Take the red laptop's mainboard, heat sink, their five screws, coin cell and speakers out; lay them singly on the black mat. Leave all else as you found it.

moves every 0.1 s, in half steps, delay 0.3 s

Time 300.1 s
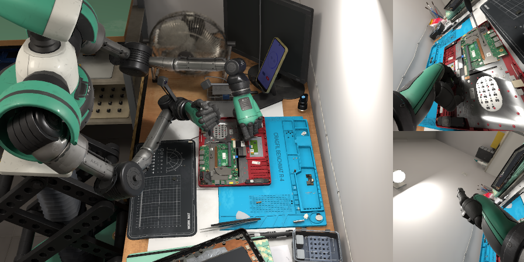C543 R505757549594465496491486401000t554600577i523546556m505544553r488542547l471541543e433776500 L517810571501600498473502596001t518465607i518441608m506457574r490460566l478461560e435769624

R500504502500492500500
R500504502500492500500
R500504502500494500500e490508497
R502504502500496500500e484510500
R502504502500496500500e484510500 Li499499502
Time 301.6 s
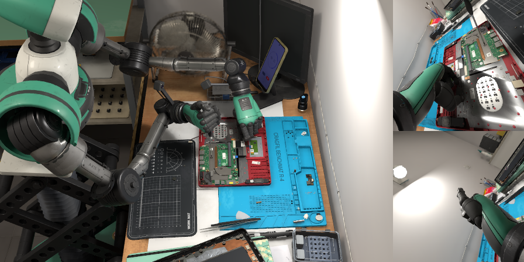C543 R505758551594466507502486401000t554600577i523546556m505545553r488542547l471541543e432777496 L517810571501600499473502596001t518465607i518441608m506457574r490460566l478461560e435769624

R497504508502464498500
R495504511502460498500
R493504511500458498500
R493504511500458498500
R493504509500458498500
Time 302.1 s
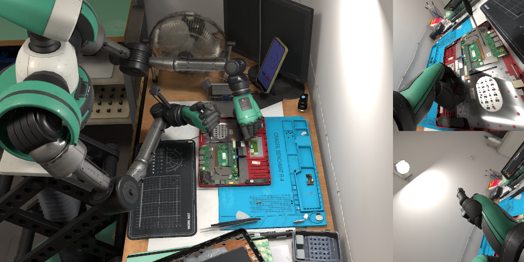C543 R504758553591465523519487403000t554600577i523546556m505545553r488542547l471541543e431778489 L517810571501600499473502596001t518465607i518441608m506457574r490460566l478461560e435769624

R493504509500458498500
R491504507500458498500
R491504507502458498500
R491504507502458500500
R491504507500458500500
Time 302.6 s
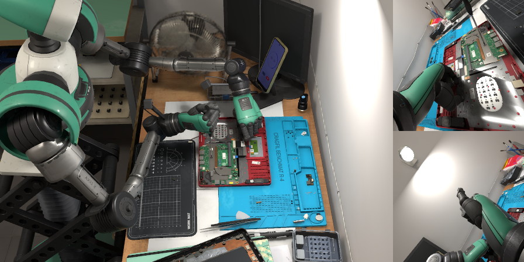C543 R501759557575465556555486418000t554600577i523547556m505545553r488542547l471541543e431777471 L517810571501600499473502596001t518465607i518441608m506457574r490460566l478461560e435769624

R490504505500458498500
R490504503500458498500
R488504503502458500500
R488504503502456500500
R488504501500456498500
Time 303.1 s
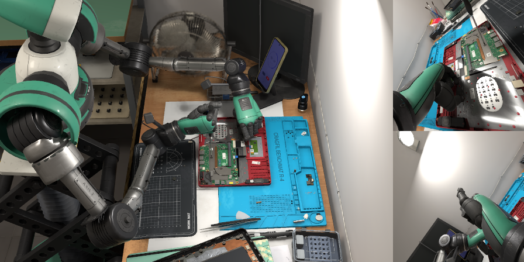C543 R498758560551465579580486442000t554600577i523547556m505545553r488542547l471541543e433770457 L517810571501600499473502596001t518465607i518441608m506457574r490460566l478461560e435769624

R490504499500458498500
R490504499500460500500
R494504499500466500500
R496504498500474500500
R498504500
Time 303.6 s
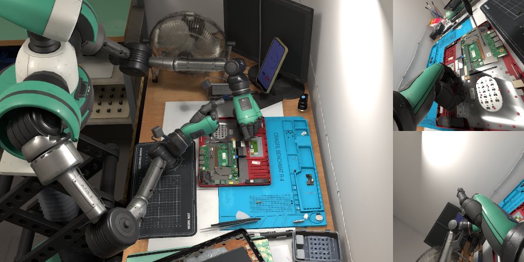C543 R493758560519465592596486475000t554600577i523547556m505545553r488542547l471541543e436762447 L517810571501600499473502596001t518465607i518441608m506457574r490460566l478461560e435769624

R500504500502494500500
hold
hold
hold
hold
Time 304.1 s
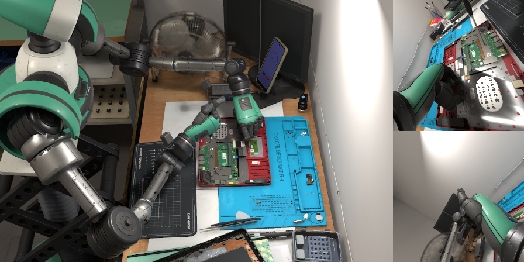C543 R491758560505465594598486489000t554600577i523547556m505545553r488542547l471541543e437758445 L517810571501600499473502596001t518465607i518441608m506457574r490460566l478461560e435769624

Li500498501
R500504498500492500500
R498502498500482500500
R494504497502472500500
R492504497502464500500 Li499499502
R491504495500460500500
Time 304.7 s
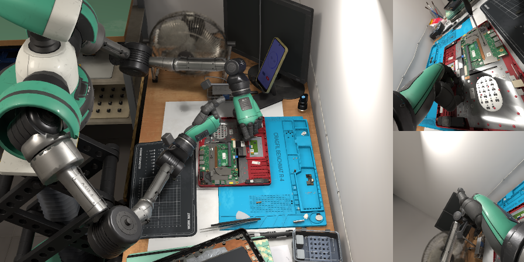C543 R491758560500466594599486495000t554600577i523547556m505545553r488542547l471541543e438756444 L517810571501600499473502596001t518465607i518441608m506457574r490460566l478461560e435769624

R491504495500458500500
R491504493502458500500
R491504493502458500500
R493504493500458500500
R493504493500458500500
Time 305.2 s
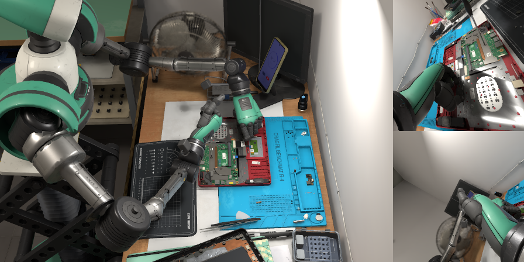C543 R487758559469465588595486528000t554600577i523547557m505545553r488542547l471541543e445747444 L517810571501600499473502596001t518465607i518441608m506457574r490460566l478461560e435769624

R493502493500458500500
R495504490502458500500
R495504490502458500500
R495504490502456500500
R497502488500456500500
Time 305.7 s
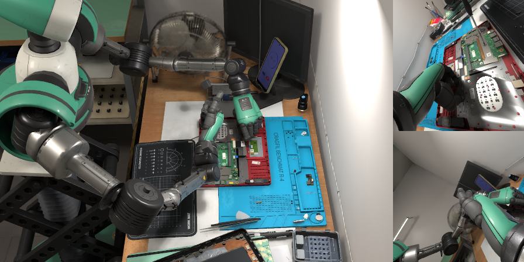C543 R483758556440465572579486559000t554600577i523547557m505545553r488542547l471541543e453739449 L517810571501600499473502596001t518465607i518441608m506457574r490460566l478461560e435769624

R497502488502458500500
R497504488502458500500
R497504490502458500500
R499502488500458500500
R501502488502458502500
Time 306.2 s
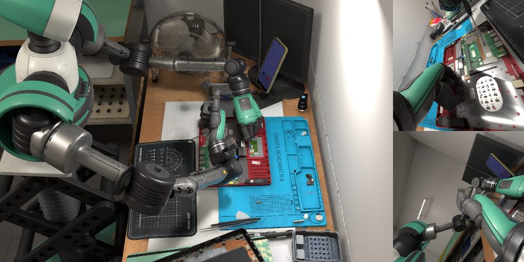C543 R481758553420465549556486581000t554600577i523547557m505545553r488542547l471541543e459736457 L517810571501600499473502596001t518465607i518441608m506457574r490460566l478461560e435769624

R501502490502464502500
R501504494502474500500
R500504496502486500500
hold
R502502500
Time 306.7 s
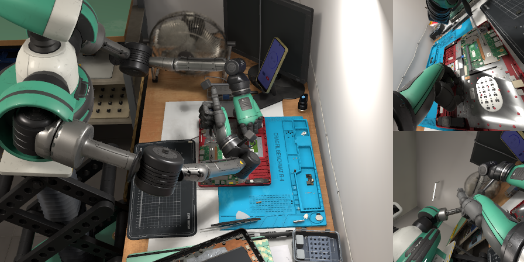C543 R480758549408466519525486596000t554600577i523547556m505545553r488542547l471541543e463737472 L517810571501600499473502596001t518465607i518441608m506457574r490460566l478461560e435769624

hold
R502500500500500500500
R500494500
R502490502
R502490504502508502500m500502499
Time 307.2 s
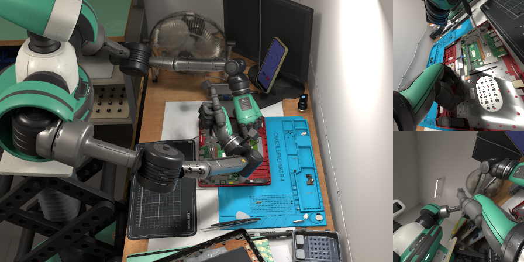C543 R480758548408466517523486596000t554600577i523547556m505545553r488542547l471541543e464737473 L517810571501600499473502596001t518465607i518441608m506457574r490460566l478461560e435769624

R503494508502520502500l499501499
R503498512500536502500 Li499498502
R504500516500552500500
R506500520500570500500i500501500m500501500r500501502l500501502
R510500523500582502500i500501499
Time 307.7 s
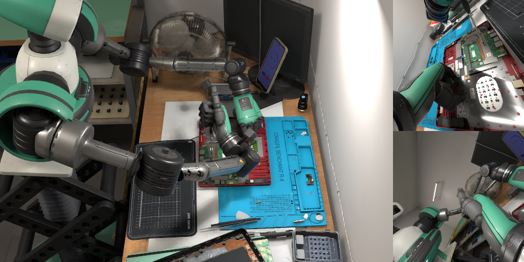C543 R481756550411465529535485592000t554600577i523546556m506545553r488542547l471540543e462736467 L517810571501600498473502596001t518465607i518441608m506457574r490460566l478461560e435769624

R514498523500588502500r499501501e441528413
R518498520498590502500l500501501e433548430
R520500518498590502500i501502499m500503499r500502497l500501497e425570451
R521500514500588502500r500502497e417592476
R521500510500586502500e418604502
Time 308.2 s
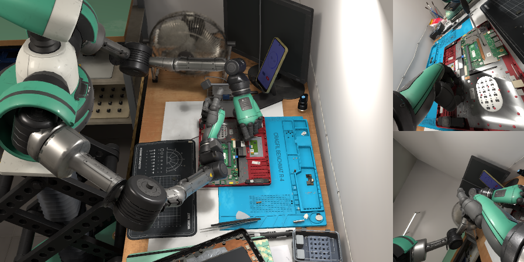C543 R485756558449464578586485549000t554600577i523546556m505544553r487542549l471541546e450742447 L517810571501600498473502596001t518465607i518441608m506457574r490460566l478461560e435769624

R523498508500588502500e422606528
R526498503500590502500
R530500499500592502500
R529504493500592504500
R529502491500594504500e466570618
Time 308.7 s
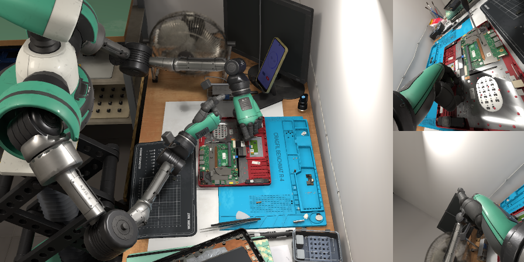C543 R493755561517463592596485477000t554600577i523546556m506545553r488542546l471541543e431766448 L517810571501600499473502596001t518465607i518441608m506457574r490460566l478461560e435769624

R527502487500594504500e475556631
R522502484500594502500e484540640
R518504480502594502500e488524644
R518502476502592502500e500502641
R512502479502582502500e520484619
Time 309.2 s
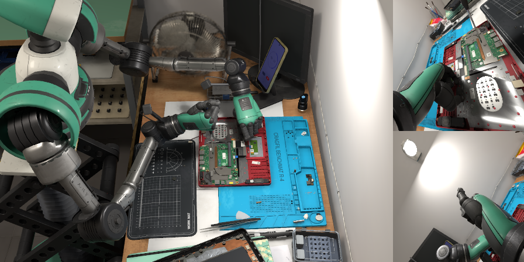C543 R501756556577464553551486415000t554600577i523546556m506545553r488542546l471541543e423782476 L517810571501600499473502596001t518465607i518441608m506457574r490460566l478461560e435769624

R508500481500570502500e541470590
R505500487500552502500e544468562
R503500492500536502500e538470538
R500500496502516502500e525482514
R500502502502498500500
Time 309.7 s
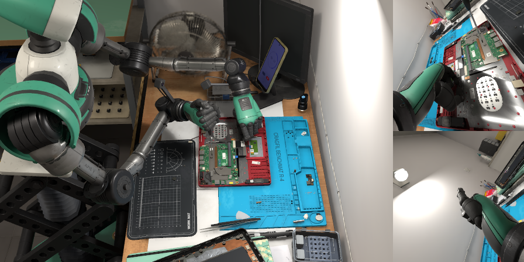C543 R504756549593464496490486401000t554600577i523546556m506545553r488542546l471541543e428778502 L517810571501600499473502596001t518465607i518441608m506457574r490460566l478461560e435769624

R500504504500488500500e510500481
R500504504500486500500m500502499
R502504502500490502500e510498481
hold
R502500502
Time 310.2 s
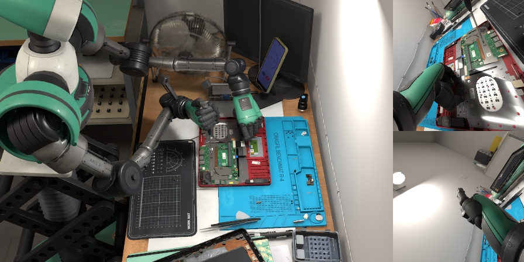C543 R504756549593464495489487401000t554600577i523546556m506545553r488542546l471541543e432776501 L517810571501600499473502596001t518465607i518441608m506457574r490460566l478461560e435769624

hold
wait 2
R500502500500496500500
R500506498500494500500e507498487
R500508500500492500500
R502504502500494500500
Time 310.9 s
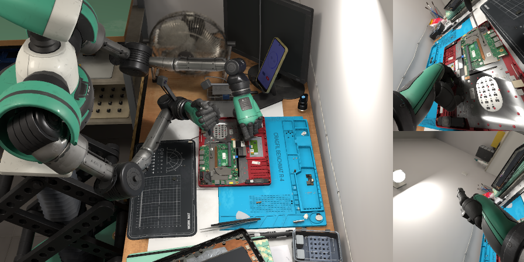C543 R504757550594465497492487401000t554600577i523546556m506545553r488542546l471541543e433776499 L517810571501600499473502596001t518465607i518441608m506457574r490460566l478461560e435769624

R500504502500494500500
R500504502500494500500
R500504502500494500500
R502504502500496500500e492506497
R502504500i500501500m500501500r500501502l500500502e490506499
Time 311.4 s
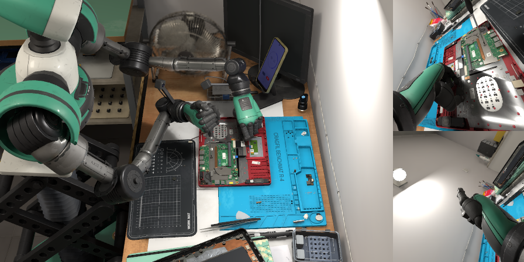C543 R504758550594465503498487401000t554600577i523546556m506545553r488542546l471541543e434776497 L517810571501600499473502596001t518465607i518441608m506457574r490460566l478461560e435768624

Ri500501499
Rr500501501
hold
Ri500502498m500502498r500502498l500501499
Rm500503498l499502497
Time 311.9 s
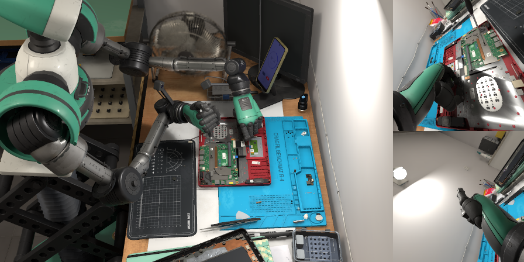C543 R504758550594465505500487401000t554600577i523546557m506544554r488542548l471540545e432777496 L517810571501600499473502596001t518465607i518441608m506457574r490460566l478461560e435768624

R504504502500498498500r500502498
R504504504500492498500
R502504504500484498500l500501499
R499504506500472498500
R497504508500464498500
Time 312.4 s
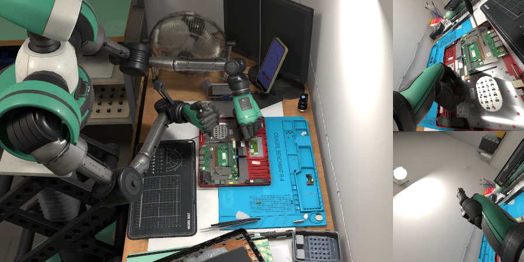C543 R504758551593465506501487401000t554600577i523546556m506545553r488542547l471541543e432777496 L517810571501600499473502596001t518465607i518441608m506457574r490460566l478461560e435768624

R495504511500458498500
R495504511500458498500
R493504511500458498500
R493504509500458498500
R493502509502458498500
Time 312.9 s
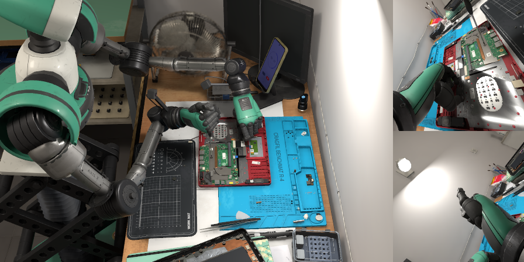C543 R503758554587465534531486406000t554600577i523546556m506545553r488542547l471540543e432778483 L517810571501600499473502596001t518465607i518441608m506457574r490460566l478461560e435768624

R491504509502458498500
R491504507500458498500
R491504507500456498500
R491504507500456498500
R490504505502458500500
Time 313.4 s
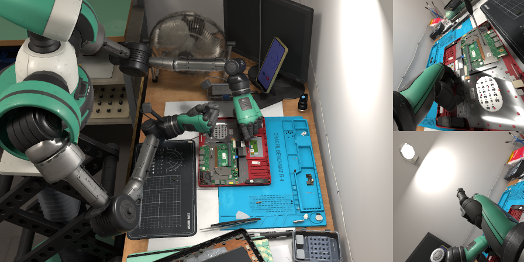C543 R500758557572465560559487421000t554600577i523546556m506545553r488542547l471540543e432776471 L517810571501600499473502596001t518465607i518441608m506457574r490460566l478461560e435768624

R488504505502458500500
R488504503502458498500
R488504503500456498500
R488504501500456500500
R488504501502458500500
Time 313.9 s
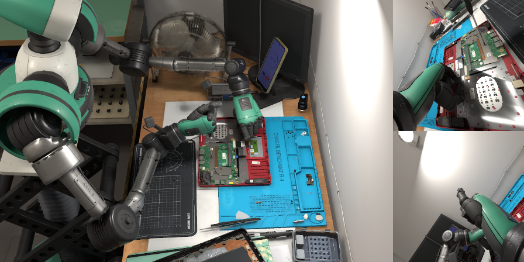C543 R496758560543464583586486450000t554600577i523546556m506545553r488542547l471540543e434768455 L517810571501600499473502596001t518465607i518441608m506457574r490460566l478461560e435768624

R490504499502460500500
R492504499500466500500
R496504498500474500500
R498504500502484500500
hold
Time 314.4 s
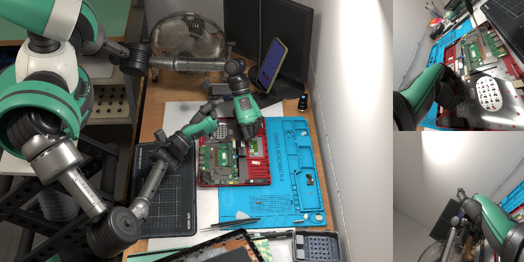C543 R492758560512465593597486482000t554600577i523546556m506545553r488542547l471540543e437760446 L517810571501600499473502596001t518465607i518441608m506457574r490460566l478461560e435768624

Li500498502
hold
hold
hold
hold
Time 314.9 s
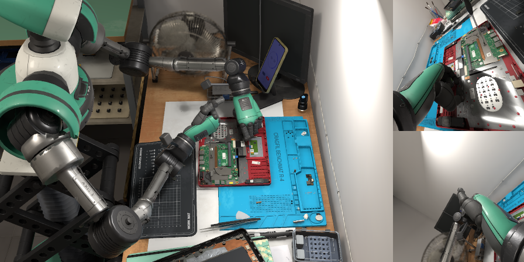C543 R491758560506465593598486489000t554600577i523546556m506545553r488542547l471540543e438758445 L517810571501600499473502596001t518465607i518441608m506457574r490460566l478461560e435768624

R500504498502492500500 Li499498502
R496504498502484500500
R494504499500472500500
R492504497500464500500
R491504495502458500500
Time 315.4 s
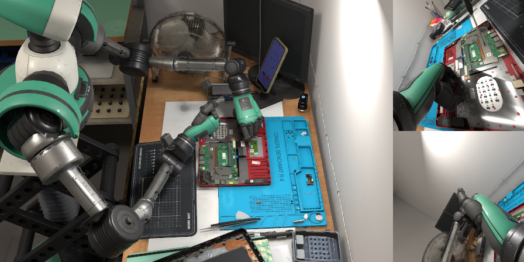C543 R491758560502465593599486492000t554600577i523546556m506545553r488542547l471540543e438757445 L517810571501600499473502596001t518465607i518441608m506457574r490460566l478461560e435768624

R491504495502458502500
R491504495500458502500
R491504493500458500500
R493504493500456500500
R493504491502456500500
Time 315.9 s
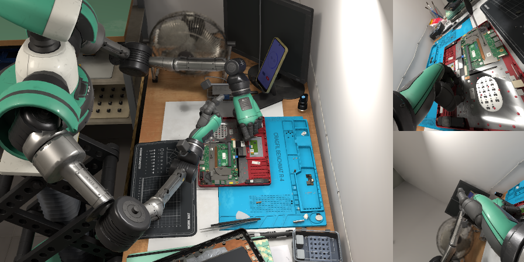C543 R487758559473464590596486523000t554600577i523546556m506545553r488542547l471540543e443749443 L517810571501600499473502596001t518465607i518441608m506457574r490460566l478461560e435768624

R493504491502458500500
R493504491500458500500
R495504490500458502500
R497504490502456502500
R497504490502456502500
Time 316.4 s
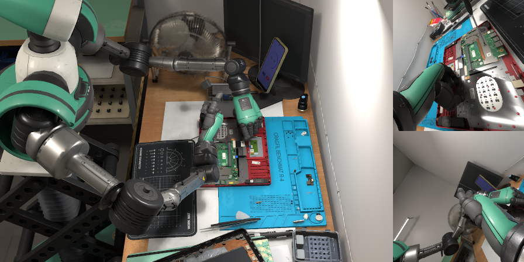C543 R483758556440465572580486559000t554600577i523546556m506545553r488542547l471540543e453738449 L517810571501600499473502596001t518465607i518441608m506457574r490460566l478461560e435768624

R497504488500456500500
R497504488500458500500
R499504488502458502500
R499504490502458502500
R499504490500458502500
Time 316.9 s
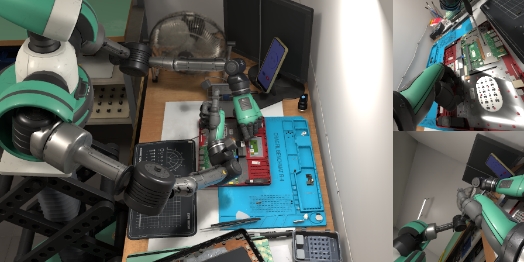C543 R481758552419465546553486583000t554600577i523546556m506545553r488542547l471540543e460735459 L517810571501600499473502596001t518465607i518441608m506457574r490460566l478461560e435768624

R501504490500464502500
R501504492502472502500
hold
hold
R502504500500498502500
